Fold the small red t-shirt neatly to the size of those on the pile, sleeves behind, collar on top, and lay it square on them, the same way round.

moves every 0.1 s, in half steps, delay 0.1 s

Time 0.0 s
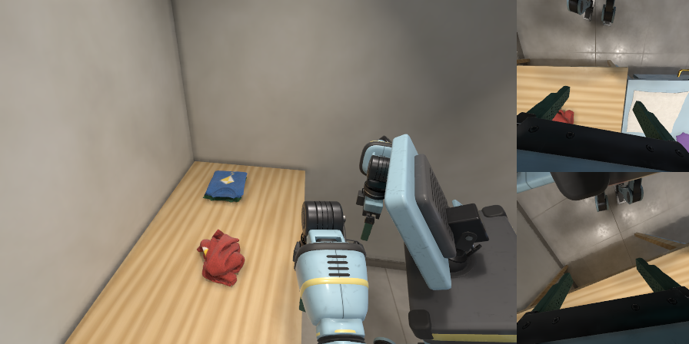C532 R586655413500600499463499407110e618622479 L531645352500600500463500407110e536617279

hold
R500496500e491506500 L500496500e495506503
R500486500e476518501 L502486499e485514510
R500474500e466518499 L502474499e481510516
R500462500e466508494 L500462500e484498517
R500450500501500502500e469496491 L500450500e492484515
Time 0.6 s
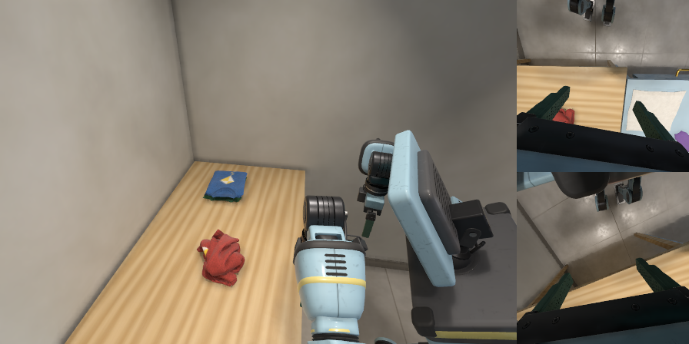C532 R586649413500600499463499407110e612624479 L532639352500600500463500407110e533618282

R502446499e471490487 L502446499501500502500e500468513
R502452499e479486488 L503452501e505462506
R500462500e489480492 L500460500e505462502
R500462500e498472496 L500462500e505462502
R500462500e503466496 L500462500e506460499
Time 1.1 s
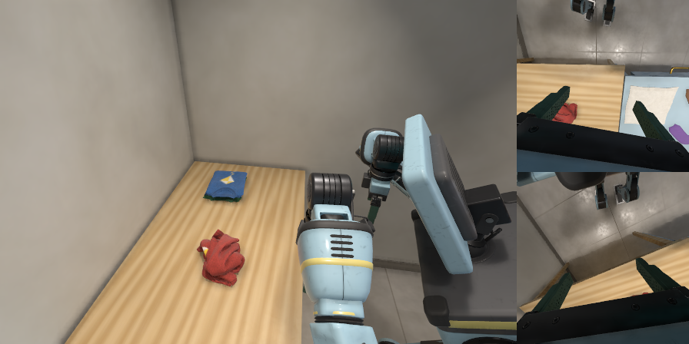C532 R586636413499600500463499407110e608619476 L532626352499600500463500407110e534609283

R500462500e505462497 L500462500e506460499
R500460500e508460498 L500460500e506460499
R500460500e508460498 L500460500e507460501
R500466500e506464499 L500466500e504464500
R500460500e508460498 L500460500e507460501
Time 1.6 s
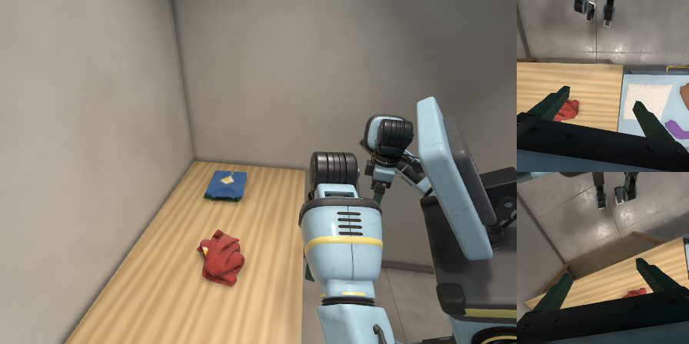C532 R586626413499600500463499407110e609608476 L532616351499600500463500407110e535598283

R500462500e508462498 L500462500e507462501
R500466500e508466498 L500466500e505466502
R498470501e506470499 L498472501e504466500
R498480501e509474500 L498482501499500498500e505470497
R498494501499500498500e504488500 L496496502
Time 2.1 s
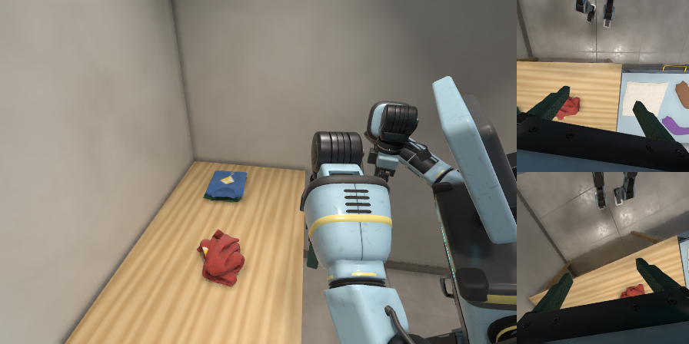C532 R586617413499600500463499407110e612599475 L532607352499600500463500407110e537588283

hold
hold
hold
R502498499 L502496499
hold
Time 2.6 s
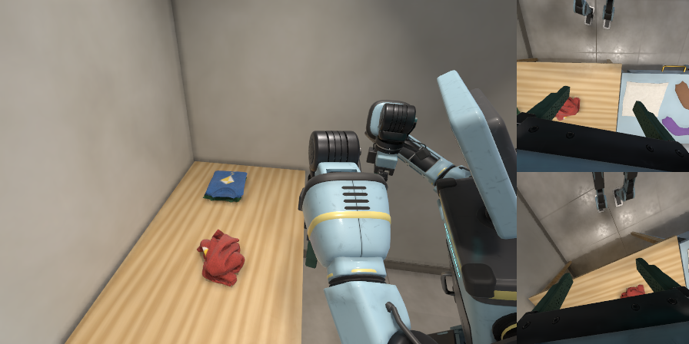C532 R586618413500600499463499407110e612599475 L531608352500600500463500407110e537588283

B504498501
B511494504
B519489507
B528485510
B536481512
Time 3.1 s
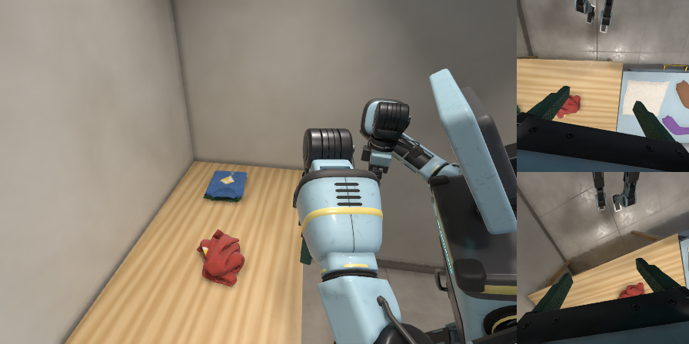C532 R580617418500600500465499406110e604599481 L526608356500600500465500406110e533588287

B542477515
R496500502 B547474517
B552472519
B556470520
B559468521
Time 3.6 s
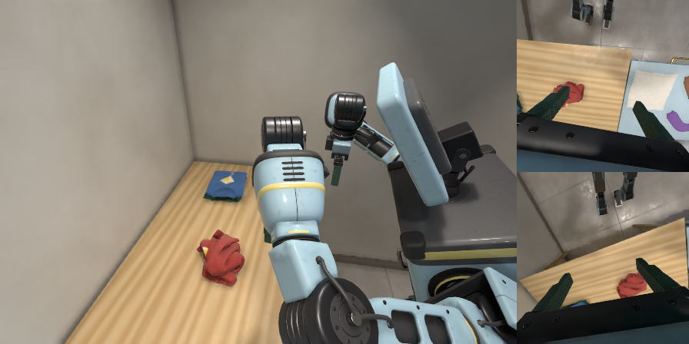C532 R555617436500600499471499404110e575599500 L506608370500600500471500404110e517588302

B560468521
B561468521
B560468521
L499500498 B557469520
B553471519
